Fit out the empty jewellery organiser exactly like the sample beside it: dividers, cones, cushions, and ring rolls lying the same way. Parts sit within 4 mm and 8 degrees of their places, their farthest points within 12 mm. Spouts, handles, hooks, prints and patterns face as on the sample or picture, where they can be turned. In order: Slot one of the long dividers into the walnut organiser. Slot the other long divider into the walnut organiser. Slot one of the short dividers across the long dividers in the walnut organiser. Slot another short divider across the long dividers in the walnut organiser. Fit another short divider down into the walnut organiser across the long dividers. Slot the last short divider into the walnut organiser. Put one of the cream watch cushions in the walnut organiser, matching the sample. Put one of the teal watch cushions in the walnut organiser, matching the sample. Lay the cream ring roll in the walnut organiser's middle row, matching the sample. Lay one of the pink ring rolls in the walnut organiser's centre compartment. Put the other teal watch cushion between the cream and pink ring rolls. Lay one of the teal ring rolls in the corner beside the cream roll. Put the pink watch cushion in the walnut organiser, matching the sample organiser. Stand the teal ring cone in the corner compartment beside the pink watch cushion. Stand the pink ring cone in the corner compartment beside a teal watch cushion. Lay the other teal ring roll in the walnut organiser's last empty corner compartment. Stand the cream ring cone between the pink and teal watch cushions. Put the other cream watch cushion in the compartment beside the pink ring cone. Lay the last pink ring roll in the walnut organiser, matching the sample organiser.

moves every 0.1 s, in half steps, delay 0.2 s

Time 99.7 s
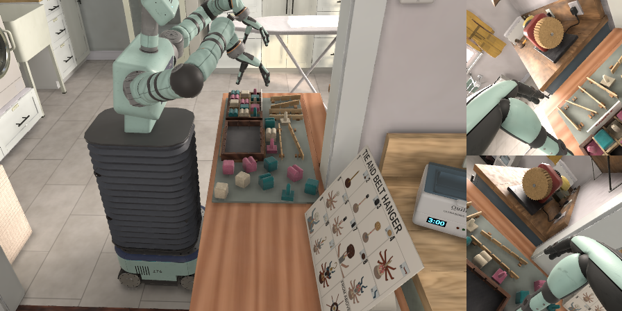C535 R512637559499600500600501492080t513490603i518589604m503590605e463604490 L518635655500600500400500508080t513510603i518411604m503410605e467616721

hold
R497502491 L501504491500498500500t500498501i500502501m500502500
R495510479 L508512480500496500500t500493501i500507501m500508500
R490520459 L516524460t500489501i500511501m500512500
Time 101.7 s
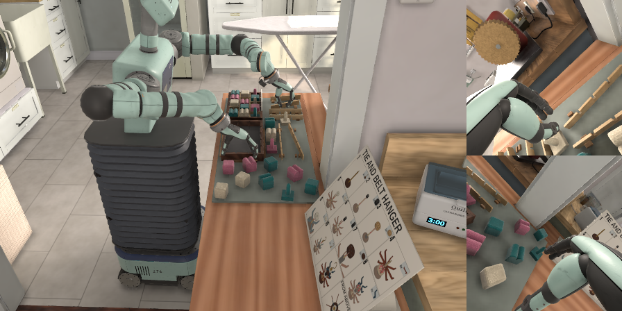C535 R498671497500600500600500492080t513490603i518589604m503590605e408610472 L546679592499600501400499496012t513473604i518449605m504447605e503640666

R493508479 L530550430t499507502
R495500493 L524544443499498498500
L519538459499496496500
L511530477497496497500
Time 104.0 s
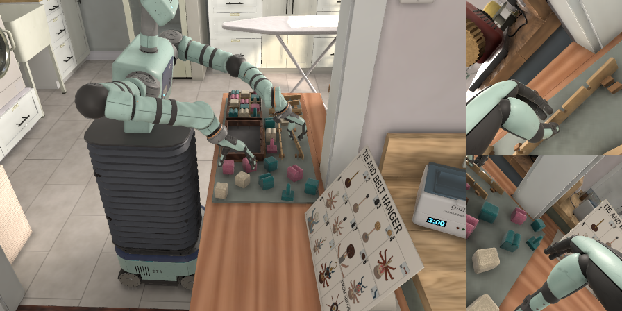C535 R496675490500600500600500492080t513490603i518589604m503590605e404608473 L556702571500600500400500490013t513474604i518448605m504448605e497652636

Lt500496500i500504500m500505500
L497494503t500496500i500504500m500505500
L497484503t500501500i500505500m500500499
L499470503t500499499i500502500m500501499
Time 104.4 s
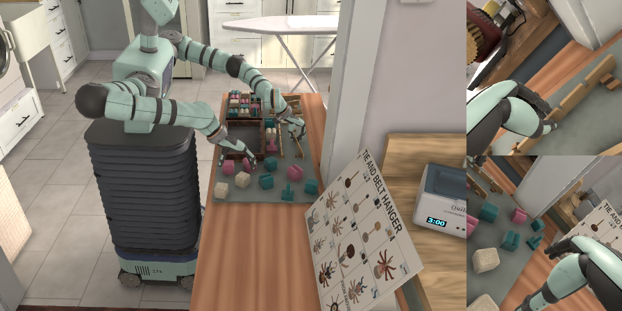C535 R496675490500600500600500492080t513490603i518589604m503590605e404608473 L555703571500600500400500490004t513469604i518452605m504453605e497652636

L499450503t500494498i500503498m500501499
L490432501499500503500t501490497m500503499
L465430504498504507500
L436440506500506511500t501493498i499503499e512474528
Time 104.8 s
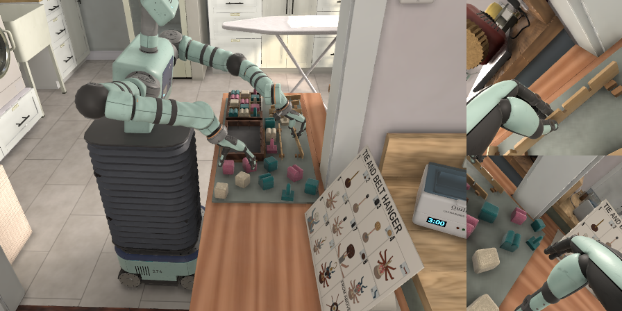C535 R496675490500600500600500492080t513490603i518589604m503590605e404608473 L556697571500600500400500490002t513469604i518455605m503454605e498650637

L413460507501506515500t500494498i499504499e511482530
L400480506501508515500e507492527
L398490505499508515500
L398492505499508515500
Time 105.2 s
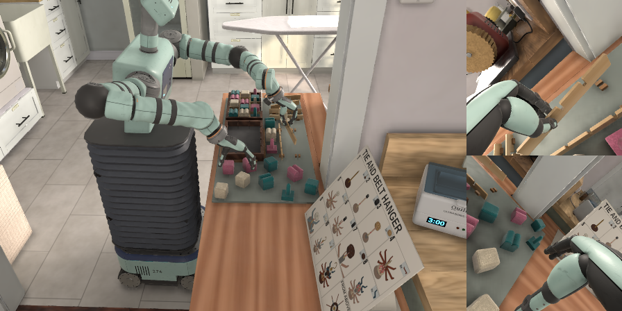C535 R496675490500600500600500492080t513490603i518589604m503590605e404609473 L546686572495600499400495493001t513467604i518453605m503454605e501645643

L398498506502508516500
L403506507502508516500
L427524505499508515500
L456538503500506513500
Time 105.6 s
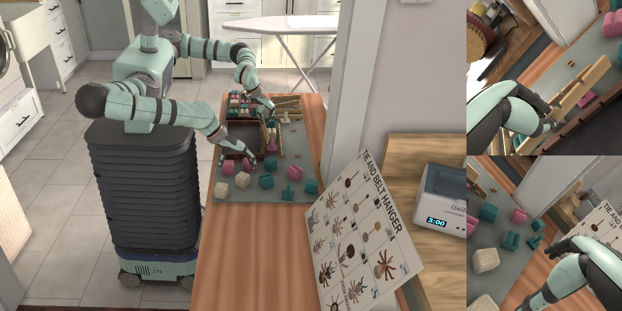C535 R496675490500600500600500492080t513490603i518589604m503590605e404609473 L521684573483599500401483500001t513468604i517454605m503455605e502643648

L480536503501504510500
L492524501
L496510501
hold
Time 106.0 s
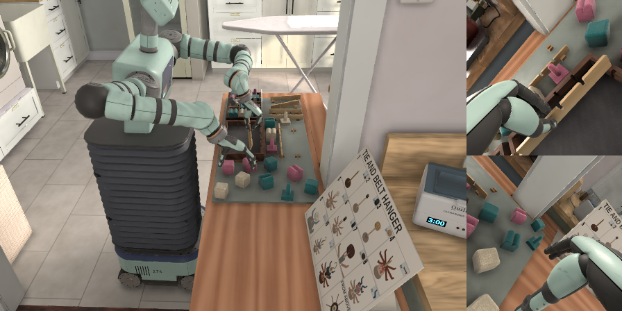C535 R496675490500600500600500492080t513490603i518589604m503590605e405609473 L510690573475597501403475504001t513468604i517454605m503455605e502646649

hold
L497500503496504499500
L497504503492508496500
L498504505490508497500e495530517
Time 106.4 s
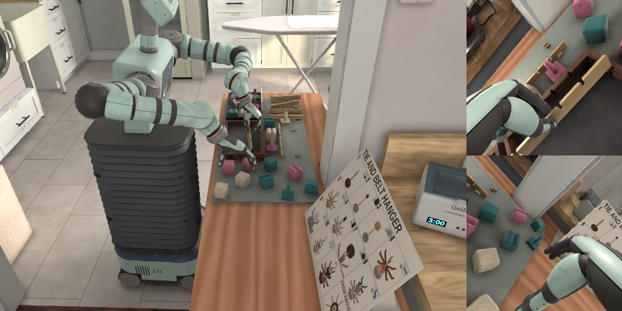C535 R496675490500600500600500492080t513490603i518589604m503590605e404609473 L510693573474597501404474505001t513468604i517454605m503455605e501647649

Re501508496 L499504504492508496500
L501504504495506498500
L503504501
L504502501
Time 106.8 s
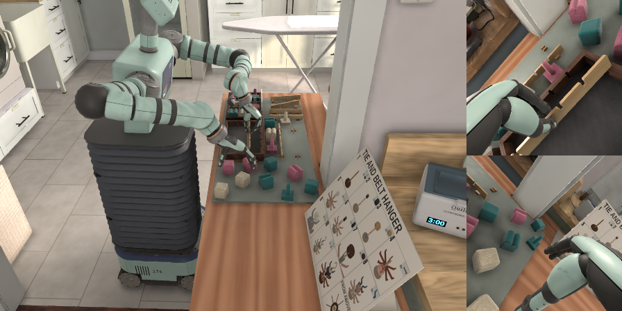C535 R496675490500600500600500492080t513490603i518589604m503590605e404609473 L509694574475597498404476511001t513468604i517454605m503455605e501652653

L507502502499500498500
L501502502500500487500
L492500503498498477500
L488500502499500473500
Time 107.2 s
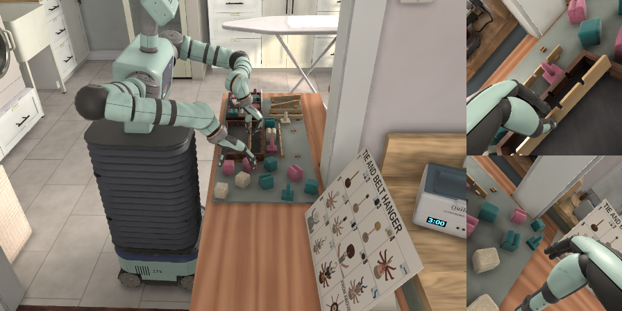C535 R496675490500600500600500492080t513490603i518589604m503590605e404609473 L511696573476597497404477514001t513468604i517454605m503455605e501654653

L486502503498500471500
L488504502499500473500
L490506501500500477500
L492502503499500485500
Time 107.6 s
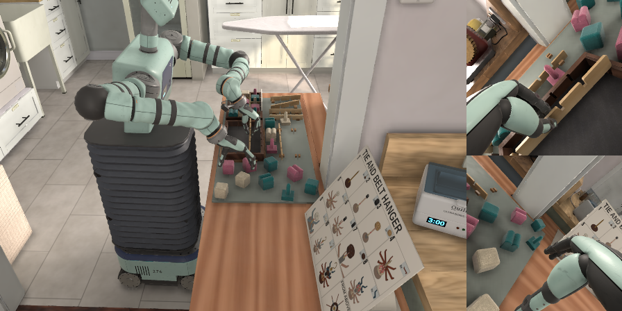C535 R496675490500600500600500492080t513490603i518589604m503590605e404609473 L510696573496600495401496513001t513468604i517454605m503455605e501654653

Lt499495498m500503498
hold
hold
L497500503t500487496i500509496m501506498
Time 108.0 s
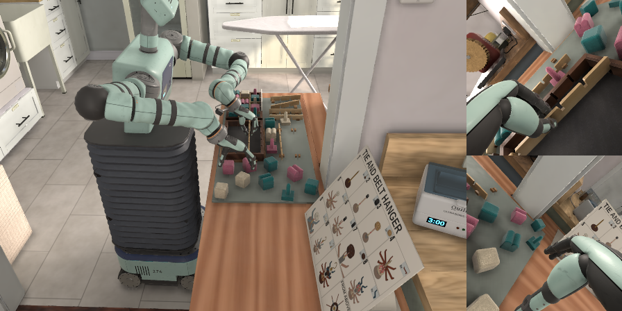C535 R496675490500600500600500492080t513490603i518589604m503590605e404609473 L509697573507600495401507513001t513468604i517454605m503455605e500655652

L497502503t502477490i499516492m501509496
L497508503t503472485i499520489m501511494
L498514501t503472485
L498518501i498519490
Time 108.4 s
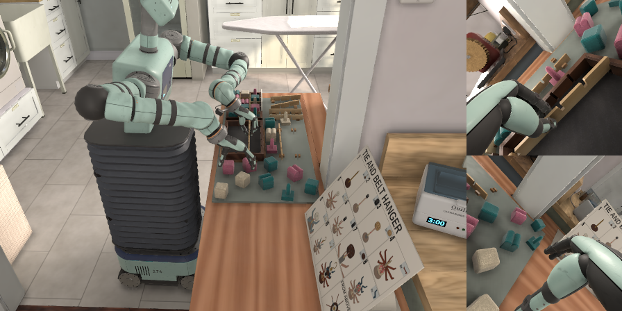C535 R496675490500600500600500492080t513490603i518589604m503590605e404609473 L509698574507600495401507513000t513467604i518455605m504455605e500655652

L497518503
L497518503
L498516501
hold
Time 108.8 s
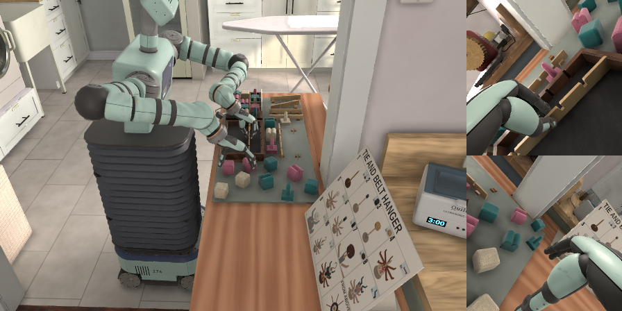C535 R496675490500600500600500492080t513490603i518589604m503590605e404609473 L509701574507600495401507514000t513466604i518455605m504455604e500657652

hold
hold
L499504503500500500500t502479490i499515493m500508496
L499498503t500493497i500505498m500503499
